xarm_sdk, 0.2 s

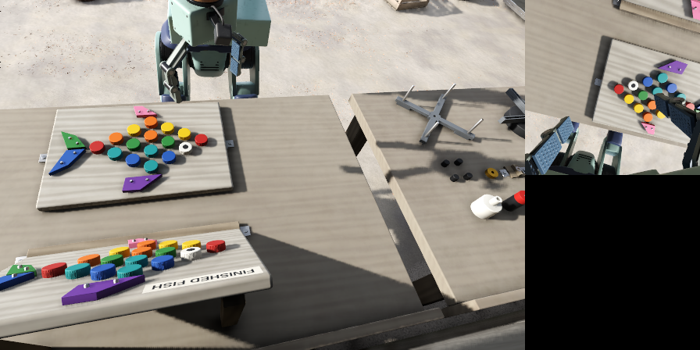R 359 -15 201, 0 0 -100, 55 -83 0, 138. Base. Camera 868 -23 639, -53 18 -83, 14 98 13
arm.set_servo_cartesian([359.0, -14.6, 200.9, -179.8, 0.2, 33.4])
arm.set_gripper_position(850)
base.move(0.0, 0.0, 0.0)

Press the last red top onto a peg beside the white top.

arm.set_servo_cartesian([358.6, -13.3, 201.0, -179.6, 0.2, 33.4])
base.move(-0.1, 0.1, 0.0)
